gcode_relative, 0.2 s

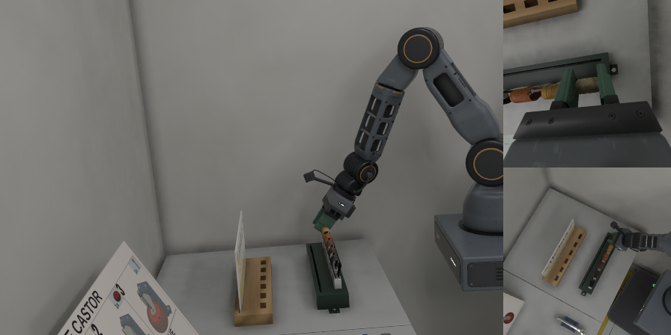R 476 -94 100, 60 5 -80, 9 -100 1, 30. Camera 451 1373 602, 13 -97 -22, -99 -11 -10

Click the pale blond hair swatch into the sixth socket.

G91 G1 X0.1 Y-0.2 Z-4.2 A0.0 B0.0 C0.0 S0.0
